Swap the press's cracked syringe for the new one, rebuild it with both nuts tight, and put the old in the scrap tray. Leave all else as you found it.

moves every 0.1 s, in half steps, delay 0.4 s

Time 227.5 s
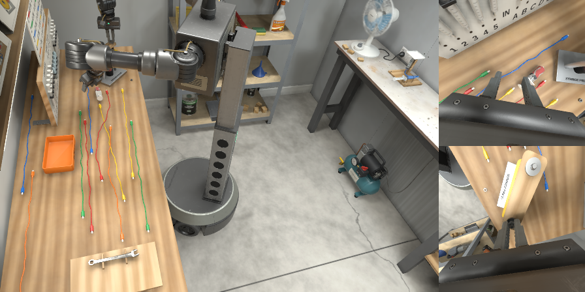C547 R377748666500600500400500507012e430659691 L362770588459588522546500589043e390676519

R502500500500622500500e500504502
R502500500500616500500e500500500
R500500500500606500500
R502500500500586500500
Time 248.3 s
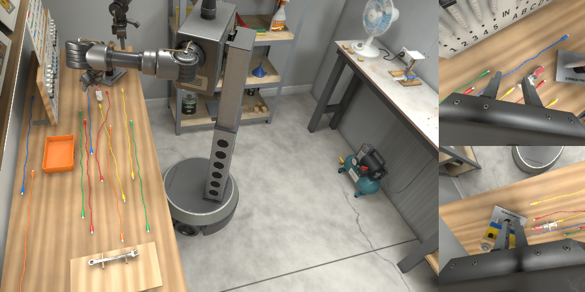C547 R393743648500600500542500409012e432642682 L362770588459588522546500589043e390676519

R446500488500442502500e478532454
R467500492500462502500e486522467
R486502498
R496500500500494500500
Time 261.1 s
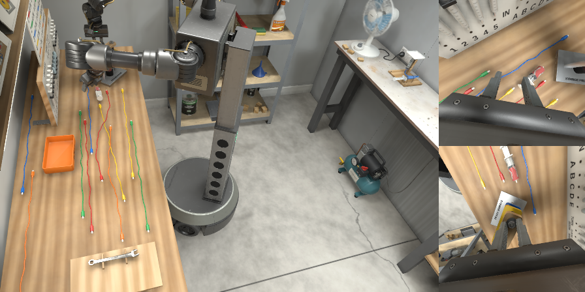C547 R367747642500600499410500457020e423656664 L362770588459588522546500589043e390676519

R502500500502374500500e500502498
R500500500500374500500e500502502
R500500500500376500500e500498500
R500500500500376500500e500500502
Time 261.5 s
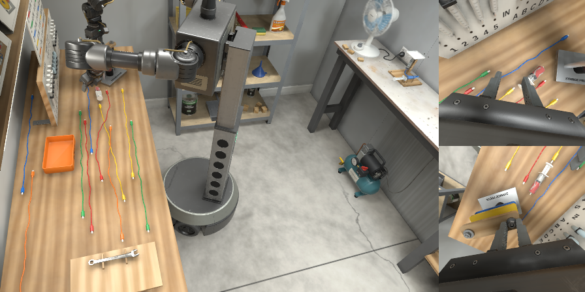C547 R367747642501600500466500406020e422656664 L362770588459588522546500589043e390676519

R500500500500374500500e500500502
R500500502500376500500e500498502
R500500500500374500500e502494500
R500498500500384500500e500500500
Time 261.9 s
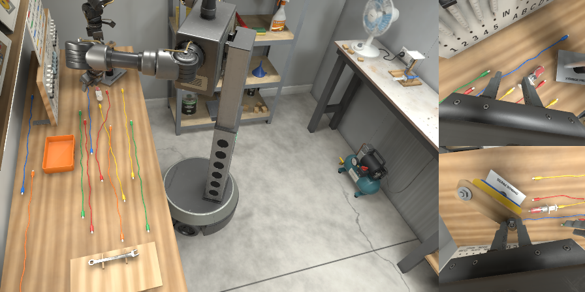C547 R367747642500600501562500421020e423656664 L362770588459588522546500589043e390676519

R500498500500424500500
R500500500500470500500
R500500500
hold
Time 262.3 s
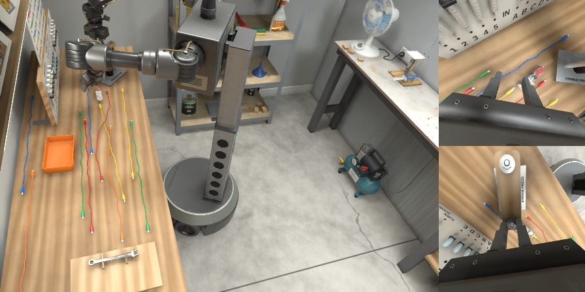C547 R367748642500600500599500487020e423656664 L362770588459588522546500589043e390676519

hold
R502498500500500500500
R502498500500500500488
hold
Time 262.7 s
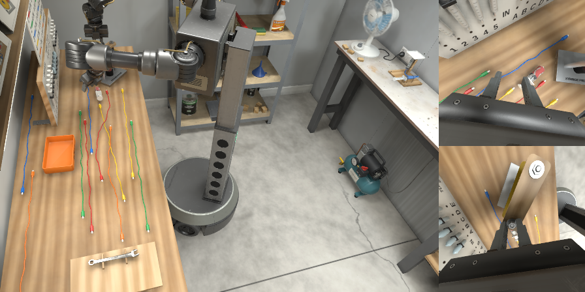C547 R367747642500600500598500521020e423656664 L362770588459588522546500589043e390676519

hold
hold
R500500500500504500500
R500500500500528500495
R500500500500560500500
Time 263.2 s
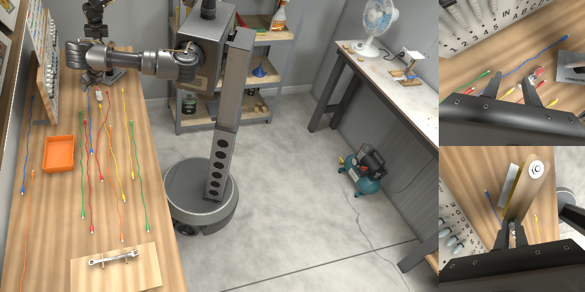C547 R367747642500600500598500521012e423656665 L362770588459588522546500589043e390676519

R500500500500592500500
R500500500500612500500
R500500500500620500500
R500500500500622502500e497518504
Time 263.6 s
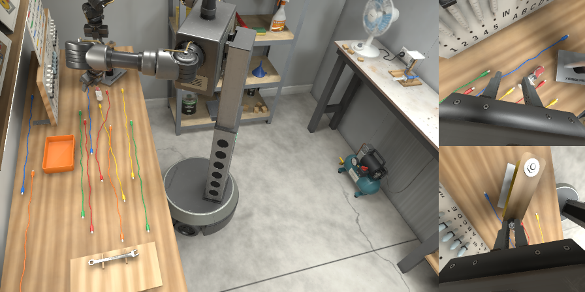C547 R367747642500600500600500508012e423656665 L362770588459588522546500589043e390676519

R500500500500624502500e501504506
R500500500500624502500e500498500
R500500500500624500500e502496502
R500500500500622500500e500502500
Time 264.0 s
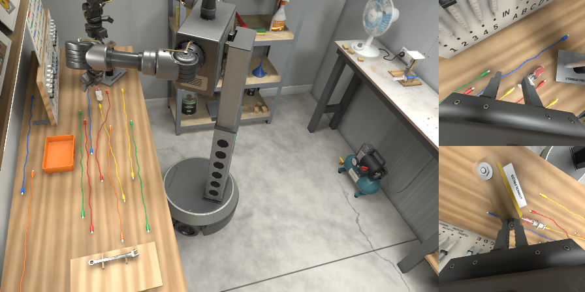C547 R367747642501600501568500427012e422662666 L362770588459588522546500589043e390676519

R500500500500624502500e500500502
R500500500500624502500e500500504
R500500500500624502500e500498502
R500500500500624500500e502498504
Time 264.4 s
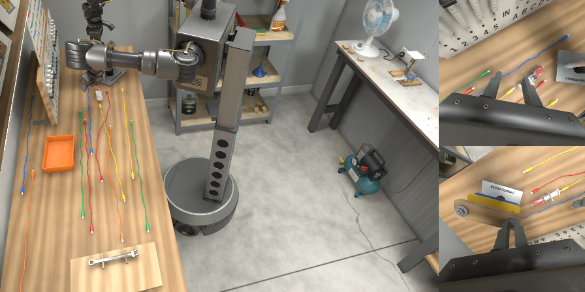C547 R367747642501600500498500400012e422661666 L362770588459588522546500589043e390676519

R500500500498624500500e500498502
R500500500498622500500e500502504
R500500500500624500500e500504502
R500500500500626500500e500500500
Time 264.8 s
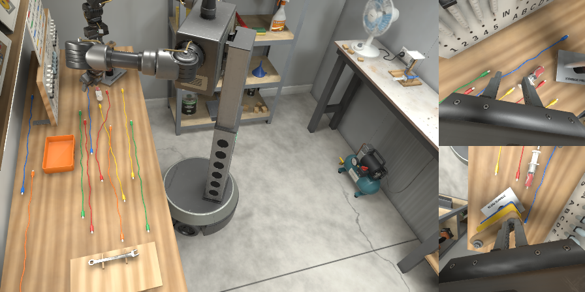C547 R367747642500600500415500447012e422661666 L362770588459588522546500589043e390676519

R500500500500624500500e500500500
R500500500500622500500e500502502
R500500500500622500500e503500506
R500500500500622500500e502496504
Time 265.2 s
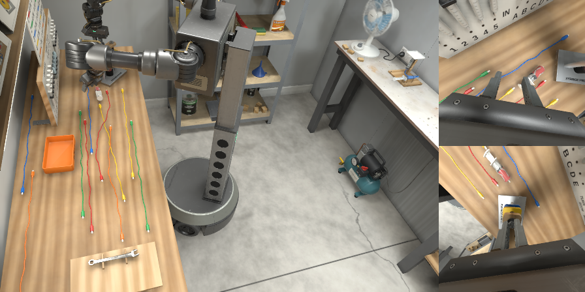C547 R367747642500600500405500532012e422662666 L362770588459588522546500589043e390676519

R502500500500618500500e500498500
R502500500500608500500e500502502
R502500500500586500500
R502500500500564500510
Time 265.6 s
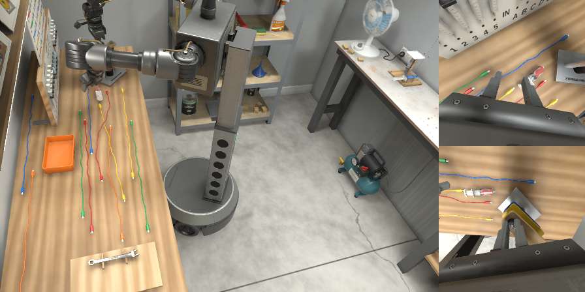C547 R367747642500600500463500593012e422662666 L362770588459588522546500589043e390676519

R502500500500534500508
R502500500500512500500
R500500500
R500500500500494500500
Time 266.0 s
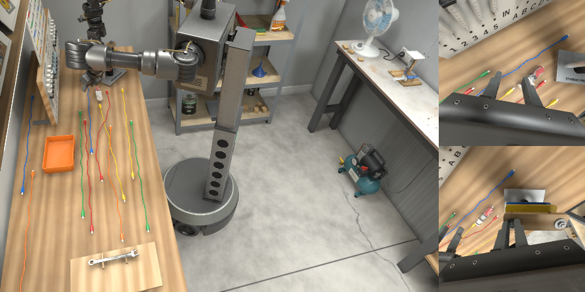C547 R367747642500600500525500597012e422663667 L362770588459588522546500589043e390676519

R500500500500464500500
R500500500500430500500
R500498500500400500500e503476494
R500498498500384500500
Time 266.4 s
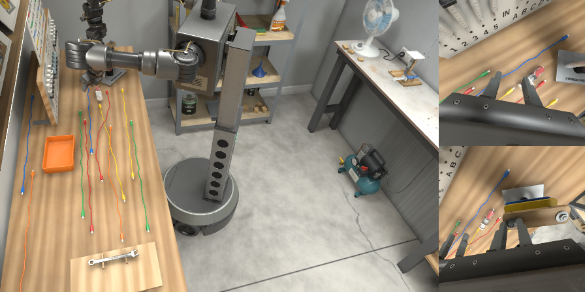C547 R367748642500600500530500595022e421663667 L362770588459588522546500589043e390676519

R500498500500376500500
R500500500500374500500
R500500500500376500500
R502500500500376500500e502492498
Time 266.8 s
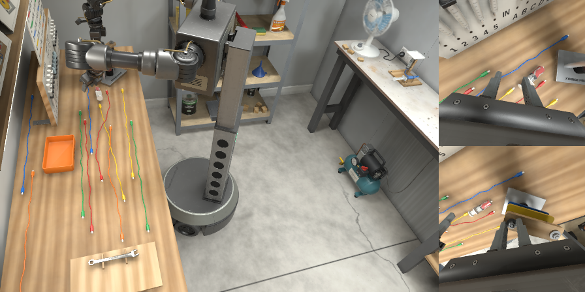C547 R367747642500600500467500594020e422659666 L362770588459588522546500589043e390676519

R502500500500376500500e500502502
R500500502500376500500e500502502
R500500500500374500500e500500500
R500498500500374500500e500498498
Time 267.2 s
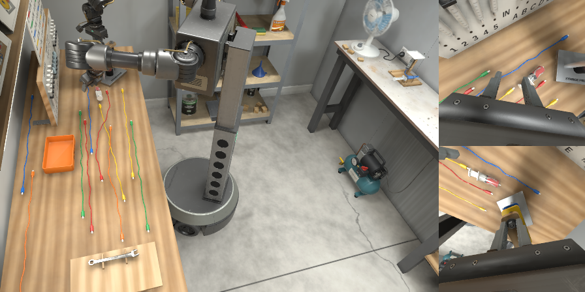C547 R367748642500600500410500543020e423656664 L362770588459588522546500589043e390676519

R500500500500374500500e500500498
R500500500500374500500e500502500
R500500500500374500500e500504504
R500498500500374500500e500502502
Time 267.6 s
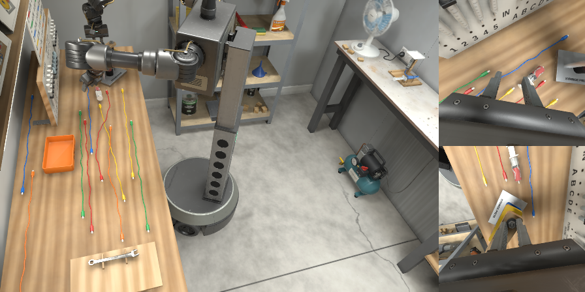C547 R367748642501600500415500448020e423656664 L362770588459588522546500589043e390676519

R500500500500376500500e500500500
R500500500500376500500e500500500
R500500500500374500500e500500500
R502500500500374500500e500500500
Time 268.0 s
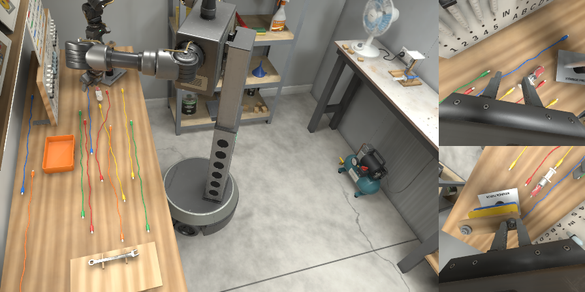C547 R367748642501600500488500401020e422657664 L362770588459588522546500589043e390676519

R502500500500376500500e500500502
R500500500500374500500e502498504
R500500500500374500500e502498504
R500500500500382500500
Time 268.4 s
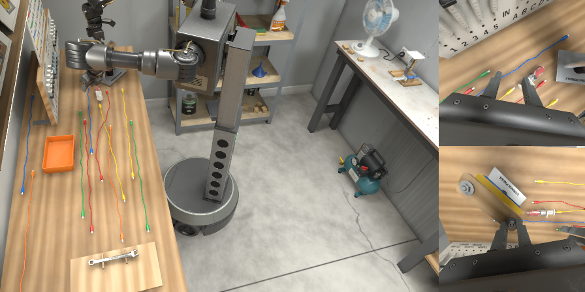C547 R367748642500600500561500421020e422656664 L362770588459588522546500589043e390676519

R500498500500424500500
R500498500500470500500
hold
hold
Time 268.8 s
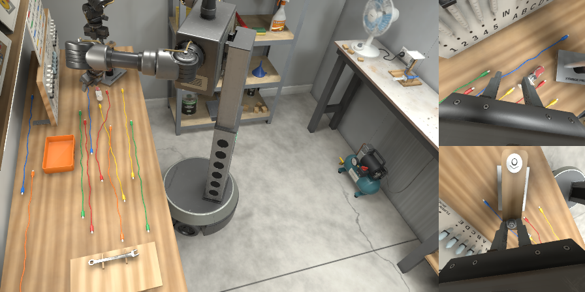C547 R367748642500600500600500508020e423656664 L362770588459588522546500589043e390676519

hold
R500500500500500500488
hold
hold
hold
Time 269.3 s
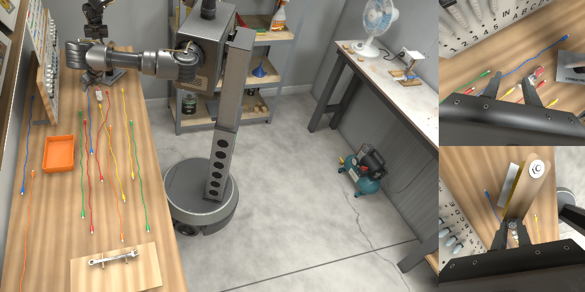C547 R367748642500600500598500521020e423655664 L362770588459588522546500589043e390676519

R500500500500506500500
R500500500500530500500
R500500500500560500495
R500500500500590500500
R500500500500612500500
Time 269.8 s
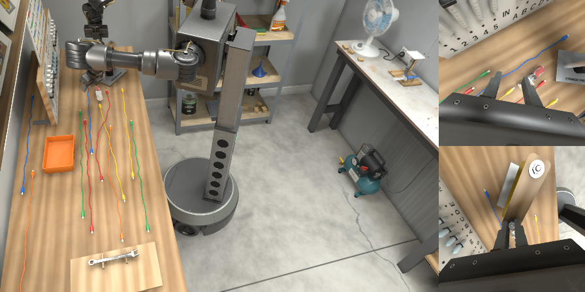C547 R367748642500600500598500521012e423655664 L362770588459588522546500589043e390676519

R500500500500622500500
R500500500500622500500
R500500500500624502500e499512506
R500500500500622502500e500502504
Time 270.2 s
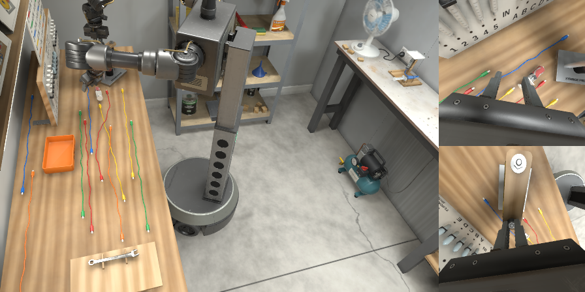C547 R367748642500600500596500473012e422659665 L362770588459588522546500589043e390676519

R500500500500622500500e500500498
R500500500500622500500e500500500
R500500500500624500500e500500500
R500500500500624500500e502498504
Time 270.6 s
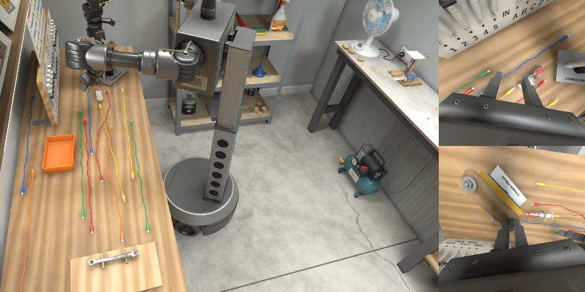C547 R367748642500600500540500409012e422662666 L362770588459588522546500589043e390676519

R500500500500624500500e503500506
R500500500500622500500e500502502
R500500500500622500500e500502502
R500500500500624500500e500502502
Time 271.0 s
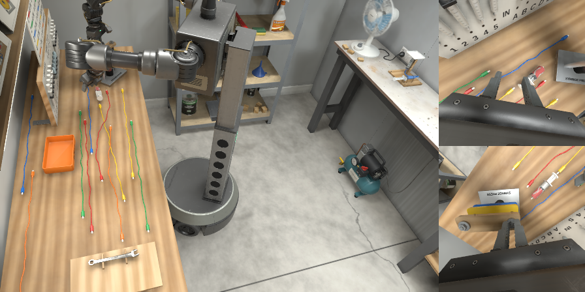C547 R367748642501600500466500406012e422662666 L362770588459588522546500589043e390676519

R500500500500624500500e500498500
R500500500500624500500e502496504
R500500500500622500500e500500500
R500500500500624500500e500502502
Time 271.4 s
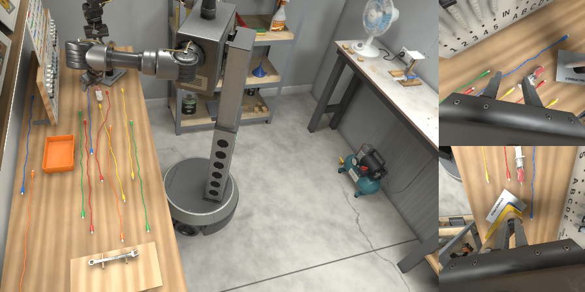C547 R367748642500600500403500477012e422662666 L362770588459588522546500589043e390676519

R500500500500624500500e500500500
R500500500500622500500e500500500
R500500500500616500500e500500500
R500500500500608502500
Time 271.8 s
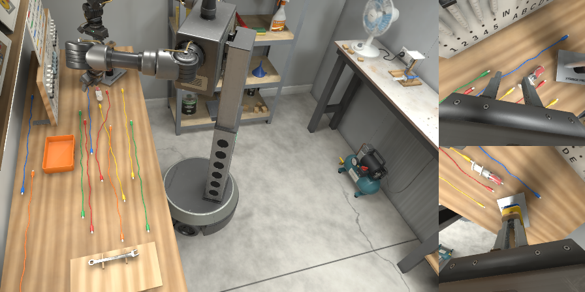C547 R367748642500600500420500560012e422662666 L362770588459588522546500589043e390676519

R500500500500586502500
R500500500500564500510e500506502
R500500500500534500508
hold
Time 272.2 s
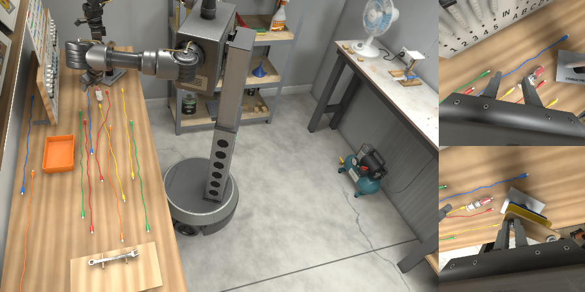C547 R367748642500600500492500600012e422663667 L362770588459588522546500589043e390676519

R500500500500502500500
R500500502500494500500
R500500502500464500500
R500498500500430500500
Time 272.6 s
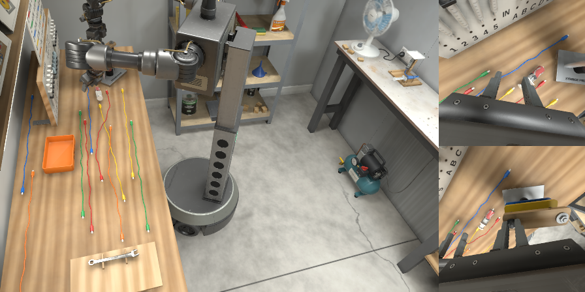C547 R367748642500600500531500595020e421664667 L362770588459588522546500589043e390676519

R500498498500400500500
R502498498500382500500e505470493
R502500500500378500500
R500500500500374500500
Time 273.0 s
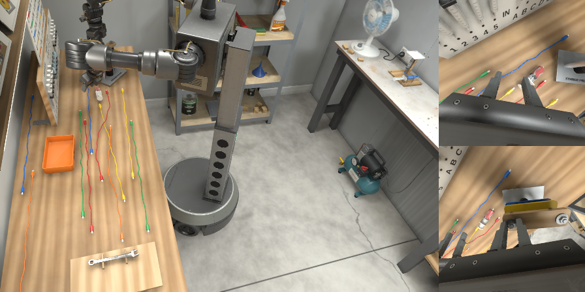C547 R367748642500600500515500599020e422662667 L362770588459588522546500589043e390676519

R500500500500374500500e501488494
R500500500500374500500e500496496
R500500500500376500500e500500500
R500500500500376500500e500500498
